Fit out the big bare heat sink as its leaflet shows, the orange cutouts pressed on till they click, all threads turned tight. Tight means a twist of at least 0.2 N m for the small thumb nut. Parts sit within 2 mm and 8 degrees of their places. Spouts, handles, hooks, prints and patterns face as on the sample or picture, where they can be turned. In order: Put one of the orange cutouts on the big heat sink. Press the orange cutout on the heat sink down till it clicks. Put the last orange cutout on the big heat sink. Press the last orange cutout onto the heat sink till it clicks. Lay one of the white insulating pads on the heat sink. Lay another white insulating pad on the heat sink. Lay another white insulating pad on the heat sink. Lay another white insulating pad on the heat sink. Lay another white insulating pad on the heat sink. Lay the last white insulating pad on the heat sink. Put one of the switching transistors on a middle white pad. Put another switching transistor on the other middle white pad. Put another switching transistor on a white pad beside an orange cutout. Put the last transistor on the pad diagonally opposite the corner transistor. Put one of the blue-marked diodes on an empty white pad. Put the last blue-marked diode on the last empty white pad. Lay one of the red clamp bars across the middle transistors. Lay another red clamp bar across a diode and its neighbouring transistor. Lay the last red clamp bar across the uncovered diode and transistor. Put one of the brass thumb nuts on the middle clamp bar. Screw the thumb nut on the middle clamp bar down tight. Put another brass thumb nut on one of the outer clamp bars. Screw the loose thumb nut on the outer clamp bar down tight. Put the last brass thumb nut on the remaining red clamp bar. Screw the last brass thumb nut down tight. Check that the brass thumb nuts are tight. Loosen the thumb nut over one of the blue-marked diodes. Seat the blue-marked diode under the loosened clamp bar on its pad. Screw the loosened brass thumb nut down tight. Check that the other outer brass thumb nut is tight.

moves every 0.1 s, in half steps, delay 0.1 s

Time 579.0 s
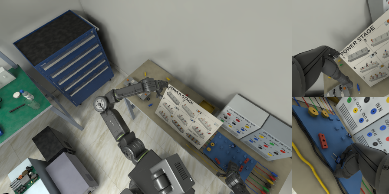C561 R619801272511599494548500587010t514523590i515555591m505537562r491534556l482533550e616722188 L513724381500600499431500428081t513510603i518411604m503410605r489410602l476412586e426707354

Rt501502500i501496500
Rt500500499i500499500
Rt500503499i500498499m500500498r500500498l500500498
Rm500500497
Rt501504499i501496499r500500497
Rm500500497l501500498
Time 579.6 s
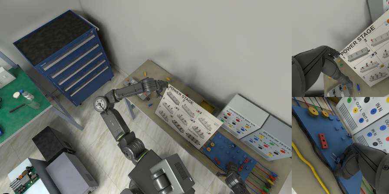C561 R619801272510599494548500587008t514524590i515553591m505537560r491534554l482533548e616722189 L513724381500600499431500428081t513510603i518411604m503410605r489410602l476412586e426707354

Rr500500498
Rm500500497r500500498l500500498
hold
Rm500500497r500500498l500500498
R498500499e501506498
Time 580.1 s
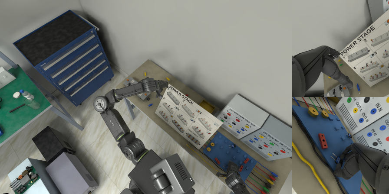C561 R619801272511599494548500587008t515524590i515553591m505537556r492533551l482533546e616722188 L513724381500600500431500428081t513510603i518411604m503410605r489410602l476412586e427707354

R498496499e498510495
R499494497e497510492
R499488497r500501499l500501499e496506491
R499482497e496504489
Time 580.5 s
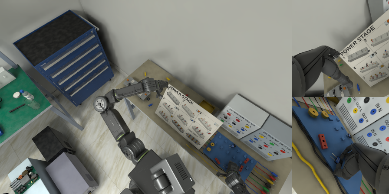C561 R619801272510599494548500588008t515524590i515553592m505537554r492533550l482533545e615723188 L513724381500600499431500428081t513510603i518411604m503410605r489410602l476412586e426707354

R498468499e496504487
R498456499e492502480
R498440499e489500477
R499428497500498500500r500501499e487496473
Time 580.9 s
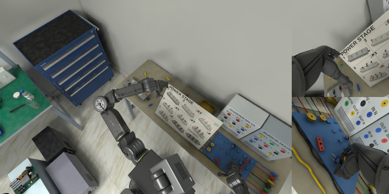C561 R619795272510599494548500587008t515524590i515553592m505537554r492534549l482534544e614724185 L513724381500600499431500428081t513510603i518411604m503410605r489410602l476412586e426707354

R493424492500482500500
R488428485500464500500
R477434475500448500500
R472438468500440500500
